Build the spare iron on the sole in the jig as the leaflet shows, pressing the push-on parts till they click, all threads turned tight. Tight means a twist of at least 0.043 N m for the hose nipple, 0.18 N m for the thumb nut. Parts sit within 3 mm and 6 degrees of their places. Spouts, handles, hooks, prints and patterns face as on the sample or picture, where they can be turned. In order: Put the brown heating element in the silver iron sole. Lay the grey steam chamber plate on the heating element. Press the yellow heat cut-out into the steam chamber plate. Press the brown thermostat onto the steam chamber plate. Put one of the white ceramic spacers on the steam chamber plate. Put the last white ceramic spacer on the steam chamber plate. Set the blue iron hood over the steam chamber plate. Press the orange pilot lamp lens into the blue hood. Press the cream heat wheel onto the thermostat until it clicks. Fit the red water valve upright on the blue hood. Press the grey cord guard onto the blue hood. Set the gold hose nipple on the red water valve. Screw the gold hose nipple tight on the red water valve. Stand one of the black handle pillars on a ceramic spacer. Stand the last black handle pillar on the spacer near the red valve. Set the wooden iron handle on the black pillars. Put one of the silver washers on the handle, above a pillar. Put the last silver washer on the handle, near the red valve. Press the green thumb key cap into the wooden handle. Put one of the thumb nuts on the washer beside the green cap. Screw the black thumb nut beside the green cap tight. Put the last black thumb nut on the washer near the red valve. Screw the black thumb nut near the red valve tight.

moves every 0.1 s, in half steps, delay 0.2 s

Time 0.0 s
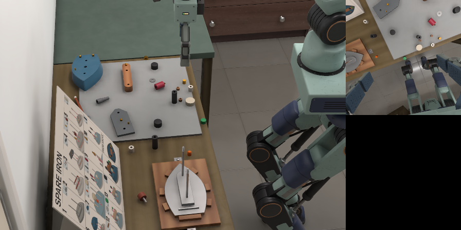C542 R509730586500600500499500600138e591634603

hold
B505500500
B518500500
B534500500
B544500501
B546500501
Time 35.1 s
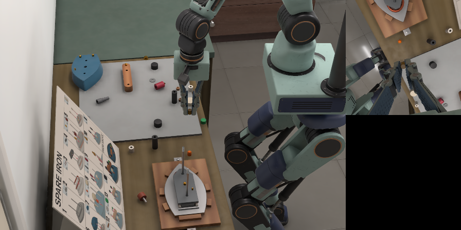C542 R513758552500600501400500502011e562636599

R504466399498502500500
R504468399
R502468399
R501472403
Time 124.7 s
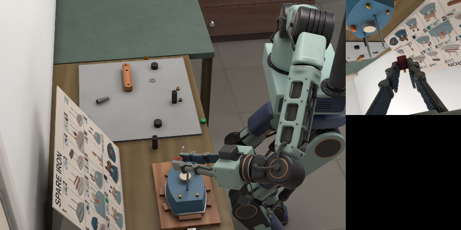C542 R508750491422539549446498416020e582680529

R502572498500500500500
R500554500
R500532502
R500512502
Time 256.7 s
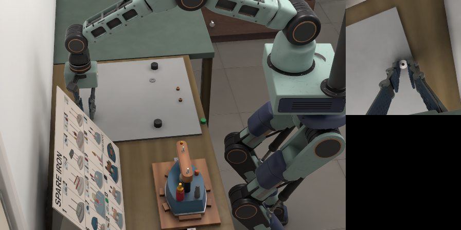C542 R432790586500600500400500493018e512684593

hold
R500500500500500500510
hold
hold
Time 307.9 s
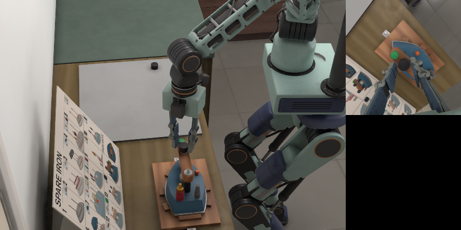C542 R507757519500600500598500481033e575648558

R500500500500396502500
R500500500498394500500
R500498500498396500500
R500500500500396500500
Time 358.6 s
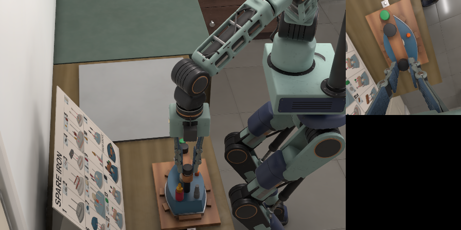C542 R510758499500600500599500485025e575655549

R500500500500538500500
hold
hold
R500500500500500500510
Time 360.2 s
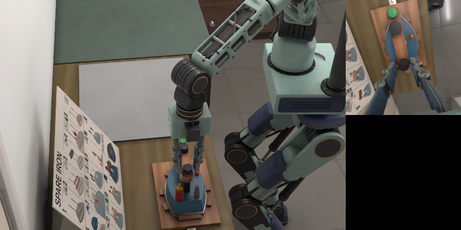C542 R510758499500600500593500537033e571653552

R500500500500394500500
R500500500500396500500
R500500500500394500500
R500500500500394500500
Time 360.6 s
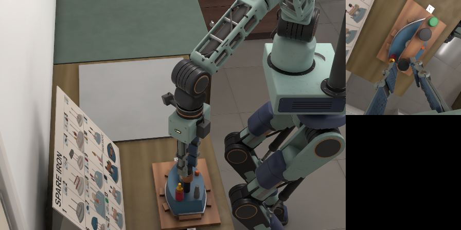C542 R510758499499600500541500591033e566652556

R500500500500396500500e485498513
R500500500500398500500
R500500500500398500500
R500500500500396500500
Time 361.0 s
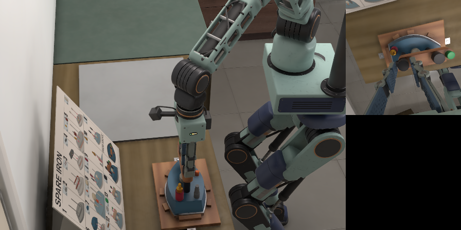C542 R510758499499600500464500593033e562651560

R500500500500394500500
R500500500500394500500
R500500500500396500500
R500500500500396500500
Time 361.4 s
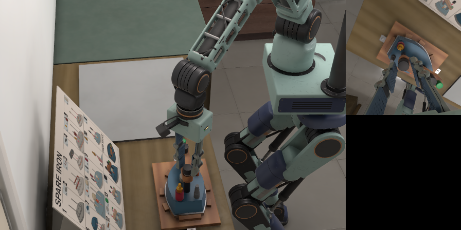C542 R510758499499600500409499541033e558651563

R500500500500394500500
R500500500500394500500
R500500500500396500500e485502511
R500500500500398500500
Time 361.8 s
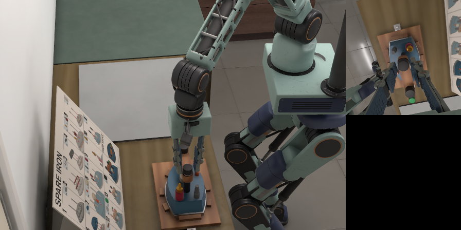C542 R510758499500600500407500465033e553652567

R500500500500398500500
R498500500500396500500
R500500500500394500500
R500500500500396500500
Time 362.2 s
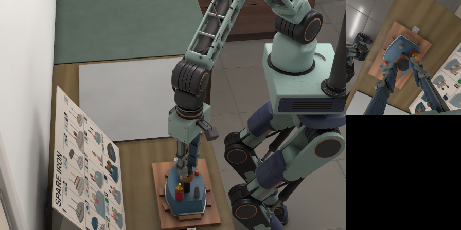C542 R510758499500600500458500409033e549653569

R500502502500396500500
R500502500498402500500
R500500500498438500500
R500498500500478500500
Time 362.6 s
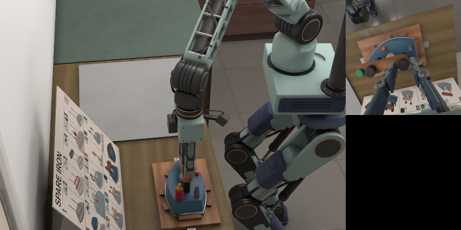C542 R510758499500600500533500406033e544654573

hold
hold
R500500500500502500483
hold
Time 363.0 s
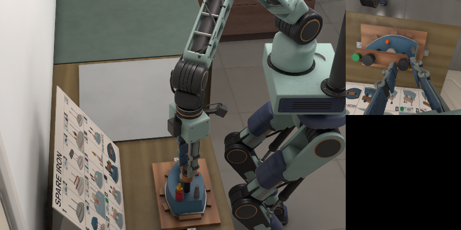C542 R510758499500600500550500413033e543654573

hold
hold
hold
hold
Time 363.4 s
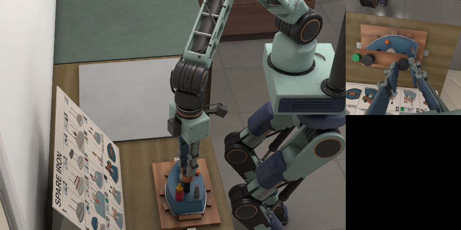C542 R510758499500600500549500413025e543654573

R500500500500506500500
R500500500500542500500
R500500500500582500500
R500500500500602500500
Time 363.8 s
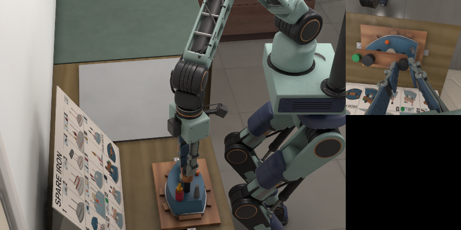C542 R510758499500600500545500411024e544654572

R500500500500604500500
R500500500500606500500e528492481
R500500500500604500500
R500500500500602500500
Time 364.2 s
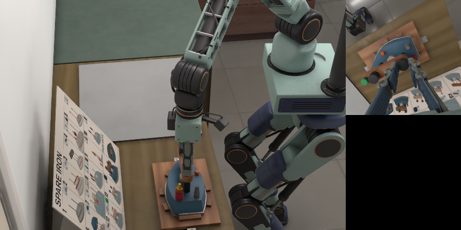C542 R510758499500600500472500404024e549652569

R500500500500606500500
R500500500500604500500
R500500500500604500500
R500500500500604500500
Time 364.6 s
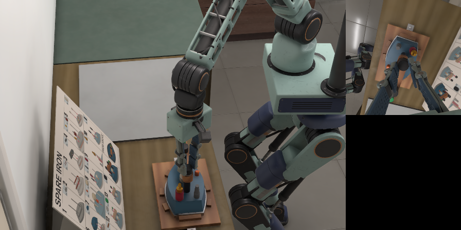C542 R510758499499600500413499451024e554651566

R500500500500604500500
R500500500500606500500
R500500500500606498500
R500500500500604498500
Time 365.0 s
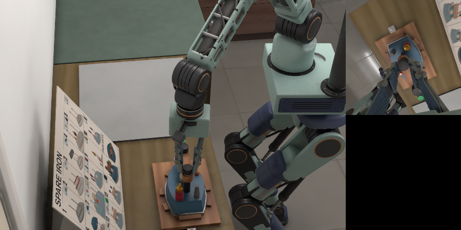C542 R510758499499600500404499527024e558651563

R500500500500604498500
R500500500500604500500e524502480
R500502500500604500500
R500502500500606500500
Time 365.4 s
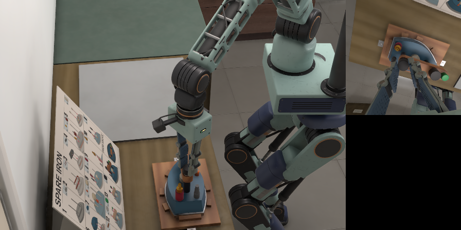C542 R510758499500600500450500586024e562651559

R500502500500604500500
R500502500500602500500
R500500500500602500500
R500500500500604500500
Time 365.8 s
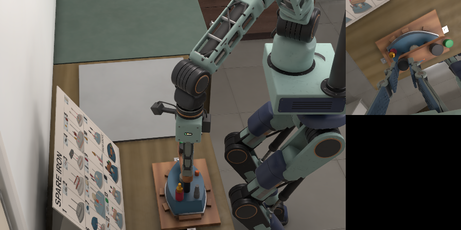C542 R510758499500600500526500597024e566652556

R500500500500606500500
R500502500500604500500
R500502500500604500500e526510477
R500502500500606500500
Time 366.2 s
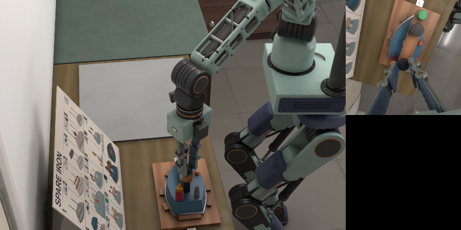C542 R510758499500600500586500551024e570653553

R500502500500604500500
R500502500500604500500
R500500500500596500500
R500500500500560500500
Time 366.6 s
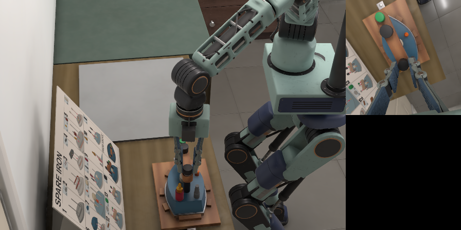C542 R510758499500600499597500475024e576656548

hold
R500500500500504500500
hold
hold
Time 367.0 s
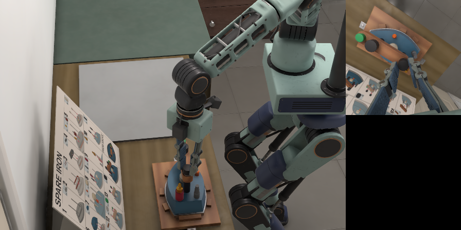C542 R510758499499600500582500442024e577656547

R500500500500500500510
R500500500500500500508
hold
hold
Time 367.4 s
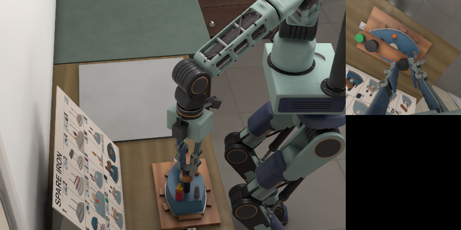C542 R510758499499600500581500442026e577656547

R500500500500492500500
R500500500500456500500
R500500500500418500500
R500500500502398500500
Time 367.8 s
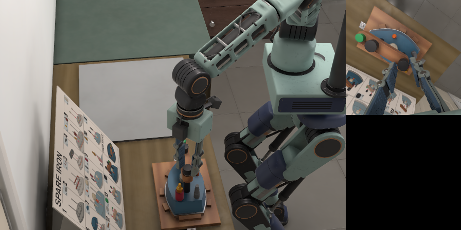C542 R510758499499600500585500447033e576656548

R500500500502398500500
R500500500500396500500
R500500502500394500500
R500500500500396500500e483494516
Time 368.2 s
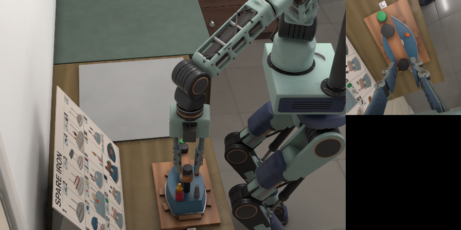C542 R510758499500600500598500518033e572654552

R500500500500396500500
R500500500500398500500
R498500500500396500500
R500500500500394500500
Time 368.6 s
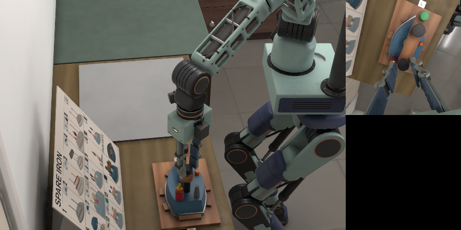C542 R510758499499600500557500582033e568652555

R500500500500396500500
R500500500500396500500
R500500500500394500500
R500500500500396500500
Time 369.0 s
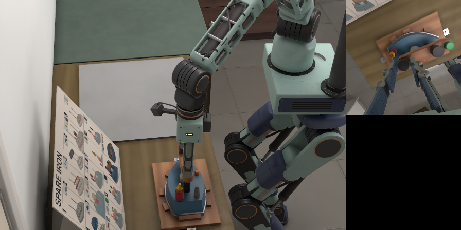C542 R510758499499600500483500599033e563651559

R500500500500396500500e485500510
R500500500500396500500
R500500500502396500500
R500500502502394500500
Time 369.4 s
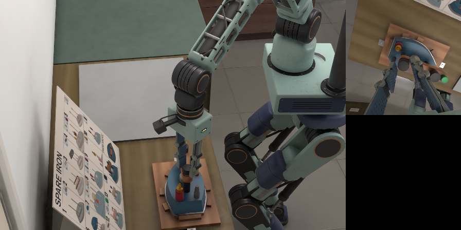C542 R510758499499600500419500558033e559651562

R500500500500398500500
R500500500500398500500
R500500500500396500500
R500500500500394500500
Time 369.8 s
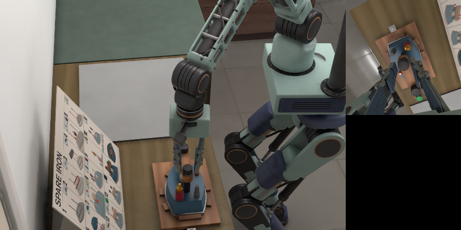C542 R510758499499600500401499484033e554651565

R500500500500396500500
R500500500500396500500
R500500500500396500500
R500500500500396500500
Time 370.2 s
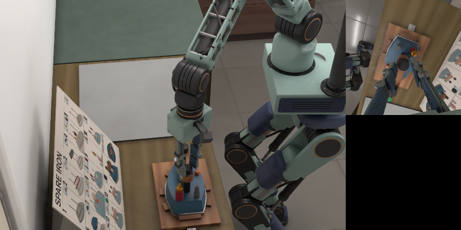C542 R510758499499600500441500419033e550652569

R500500500500398500500e483506512
R500500500500394500500
R500500500500404500500
R500500500500440500500
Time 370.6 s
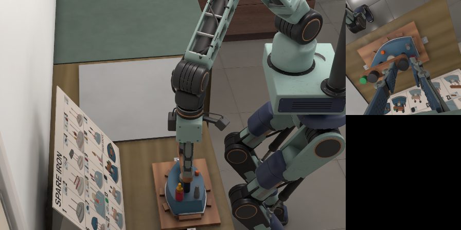C542 R510758499499600500515500401033e545654572

R500500500500478500500
hold
hold
R500500500500502500483
